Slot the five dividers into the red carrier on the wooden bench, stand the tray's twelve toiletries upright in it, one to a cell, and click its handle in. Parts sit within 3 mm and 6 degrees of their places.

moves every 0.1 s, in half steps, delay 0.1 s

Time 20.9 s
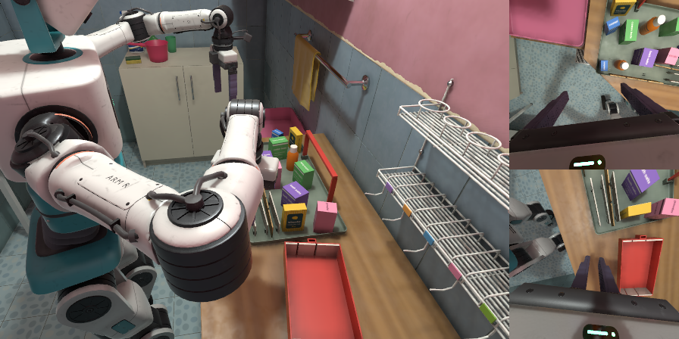C538 R500633378500600500599500484021e498559305 L471619512500600500550500414128e394563522

R499500503 B500500573
B500500577
L498500501 B500500580
B500500581
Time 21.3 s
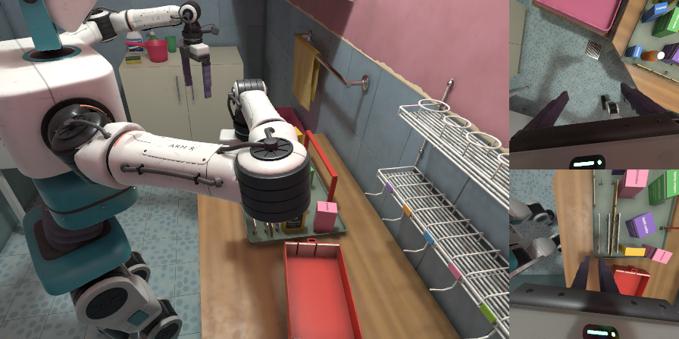C538 R500633403500600500600500507021e515559333 L442619527500600500568500427128e363563520

B500500582
R500500500500498500500 B500500583
B500500583
B500500582
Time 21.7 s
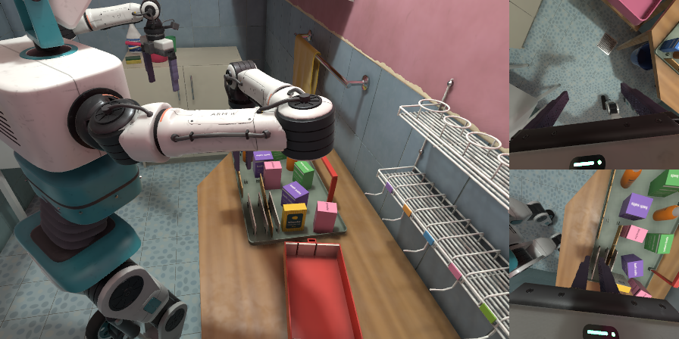C538 R494633430500600500595500532021e526559366 L406619535500600500584500447128e332563509

B500500581
B500500578
B500500575
B500500571
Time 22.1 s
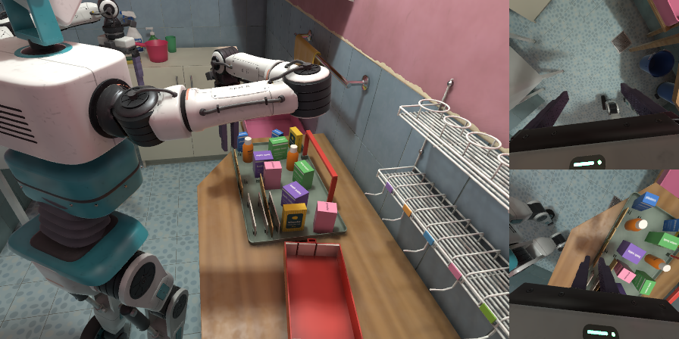C538 R481633453500600500584500554021e528559399 L371619535500600500595500468128e306563491

B500500567
R502500499 L502500499 B500500562
B500500556
B500500550
